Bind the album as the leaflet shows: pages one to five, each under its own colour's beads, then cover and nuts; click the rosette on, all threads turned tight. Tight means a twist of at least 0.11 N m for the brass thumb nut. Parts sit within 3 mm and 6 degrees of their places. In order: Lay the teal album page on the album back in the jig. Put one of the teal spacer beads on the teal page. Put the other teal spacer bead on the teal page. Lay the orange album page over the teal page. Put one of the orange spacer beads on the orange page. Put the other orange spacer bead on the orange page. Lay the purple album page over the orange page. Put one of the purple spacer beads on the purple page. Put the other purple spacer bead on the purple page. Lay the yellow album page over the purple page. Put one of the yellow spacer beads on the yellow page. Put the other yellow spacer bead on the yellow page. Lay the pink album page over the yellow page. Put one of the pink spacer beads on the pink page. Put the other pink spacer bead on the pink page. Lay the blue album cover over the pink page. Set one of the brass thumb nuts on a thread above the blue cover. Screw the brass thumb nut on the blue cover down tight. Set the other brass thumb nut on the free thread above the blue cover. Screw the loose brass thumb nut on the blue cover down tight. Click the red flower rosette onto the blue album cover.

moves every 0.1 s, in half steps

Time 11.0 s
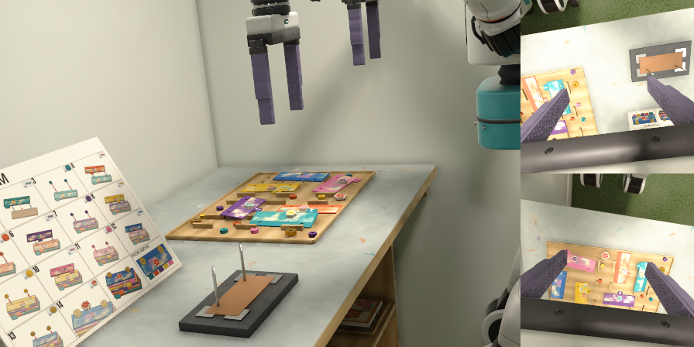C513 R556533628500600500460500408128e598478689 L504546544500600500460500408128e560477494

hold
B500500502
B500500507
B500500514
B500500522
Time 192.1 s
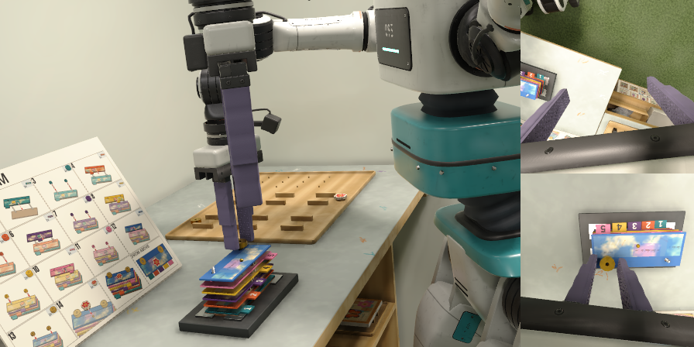C513 R480594517500600500454500411034e493511589 L490546426500600500509500400128e563477408

R500500500502398500500
R500500500502398500500
R500500500500398500500
R500500500500406500500
R500500500500442500500
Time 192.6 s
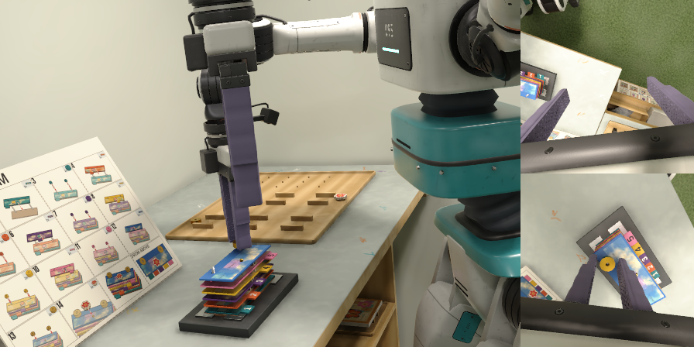C513 R480593517500600500541500409034e493513590 L490546426500600500509500400128e563477408

R500500500500480500500
hold
hold
R500500500500510500485
R500500500500524500500
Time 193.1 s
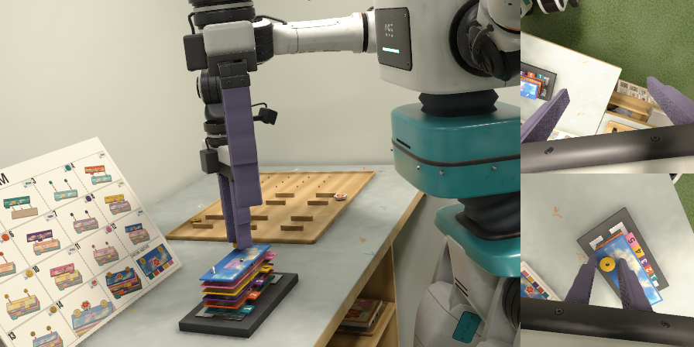C513 R480593517500600500540500408034e493513590 L490546426500600500509500400128e563477408

R500502500500554500500
R500502500500584500500e500492496
R500502500500598500500
R500502500500602500500
R498504500500602500500
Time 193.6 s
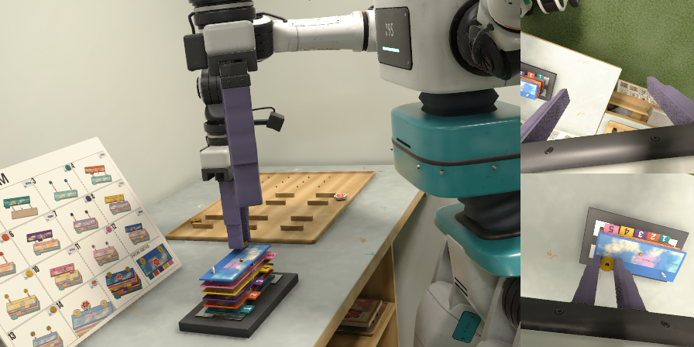C513 R480594517500600500459500409023e493512589 L490546426500600500509500400128e563477408

R498504500500600500500
R498504500500600500500
R498504500500602500500e500492496
R498504500500602500500
R498504500500602500500
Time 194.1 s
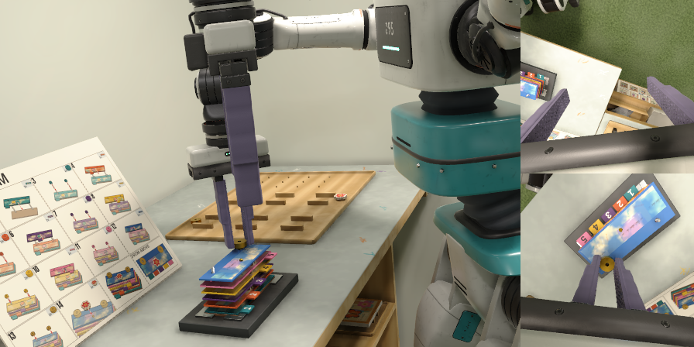C513 R480594517501600500402501481023e493510589 L490546426500600500509500400128e563477408

R500504500500602502500
R500504500500600502500
R498504500500600500500
R498502500500602500500e502488498
R498502500500602500500
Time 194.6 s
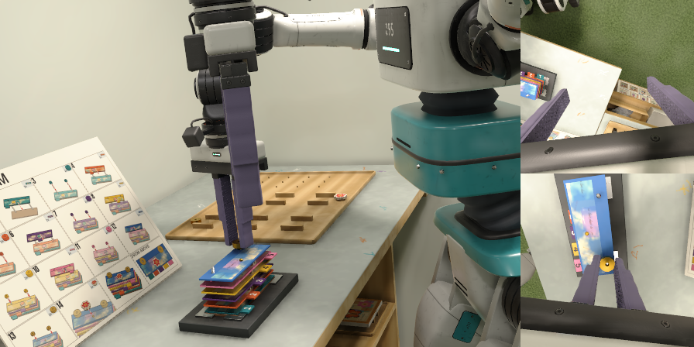C513 R480594517501600500429501570023e493508588 L490546426500600500509500400128e563477408

R500502500500602500500
R500502500500600502500
R500502500500600500500
R500502500500602500500
R500502500500602500500
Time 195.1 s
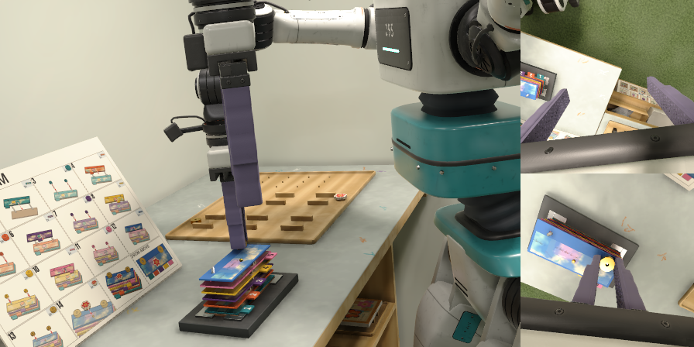C513 R480594517500600500517500599023e494506588 L490546426500600500509500400128e563477408

R500502500500600500500e502486494
R500502502500602500500
R500502502500602500500
R500502502500602500500
R500502500500602500500
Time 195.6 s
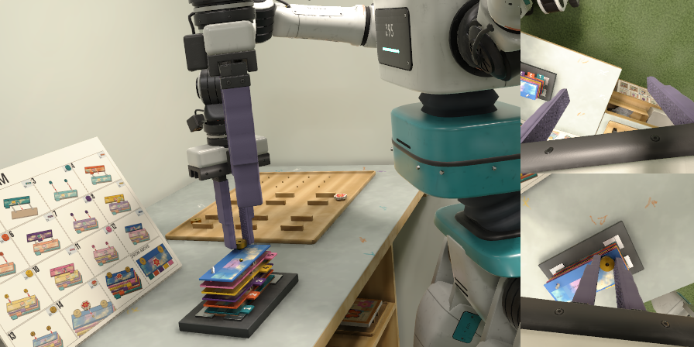C513 R480594517500600499591500542023e494502587 L490546426500600500509500400128e563477408

R500502500500594500500
R500502500500558500500
hold
hold
R500502500500500500500
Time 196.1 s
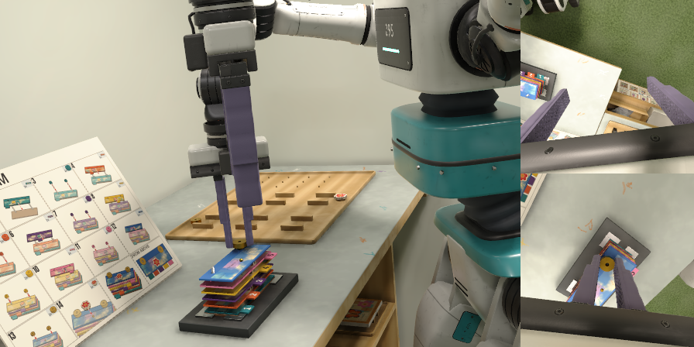C513 R480594517500600500600500508023e495501586 L490546426500600500509500400128e563477408

hold
R500502500500498500510
R500502500500490500500
R500502500500476500500
R500502500500440500500
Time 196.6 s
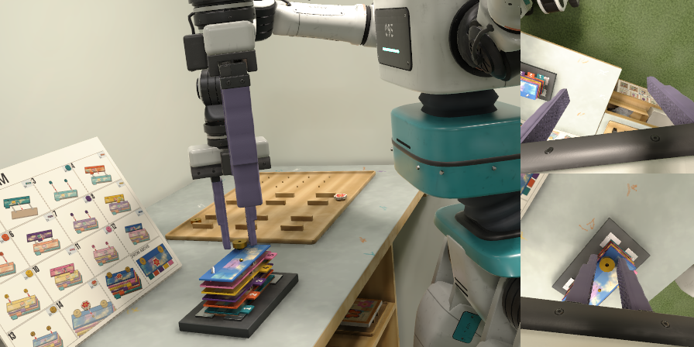C513 R480594517500600500598500522033e495501586 L490546426500600500509500400128e563477408

R500498500500408500500
R500498498500394500500
R500498500500390500500e498508502
R498498500500390500500
R498500500500390500500
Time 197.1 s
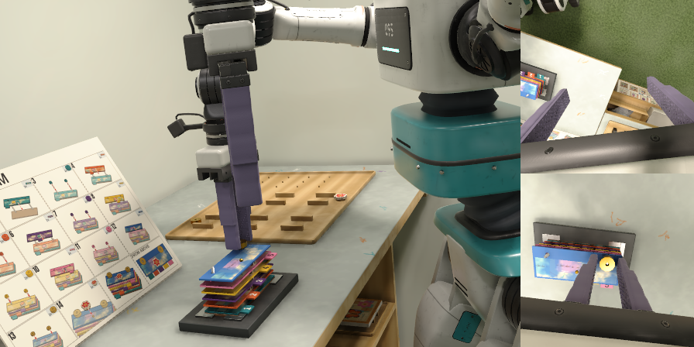C513 R480594517500600500533500594033e494504587 L490546426500600500509500400128e563477408

R500500500500390500500
R500500500500390500500
R500500500500390500500
R500500500500392500500
R500500500500392500500
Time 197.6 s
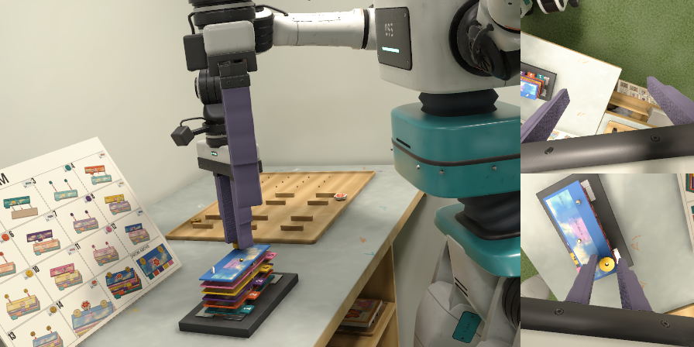C513 R479593517500600500436500577033e494508588 L490546426500600500509500400128e563477408

R500500500500390500500
R500500498500390500500
R500500500500390500500
R500500500500390500500e500502502
R500500500500390498500
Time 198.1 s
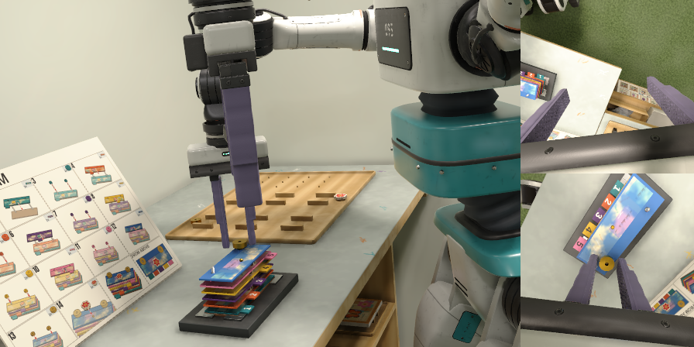C513 R479593517500600500402500482033e493510589 L490546426500600500509500400128e563477408

R500500500500390500500
R502502500500392500500
R502500500500392500500
R498500500500390500500
R498500500500390500500
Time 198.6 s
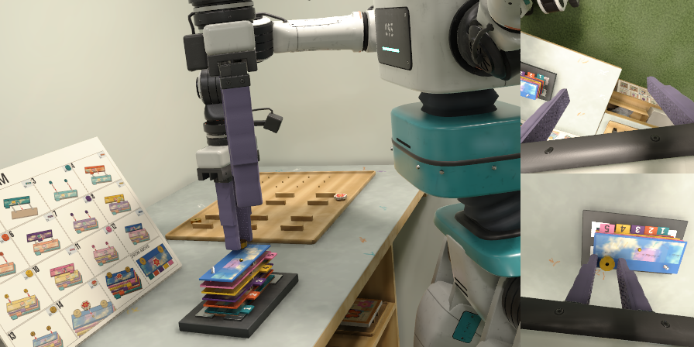C513 R480594517500600500465500406033e493512589 L490546426500600500509500400128e563477408

R500500500500390500500
R500500500500390500500
R500500500500392500500
R500500500500392500500
R500500500500398500500e500496498
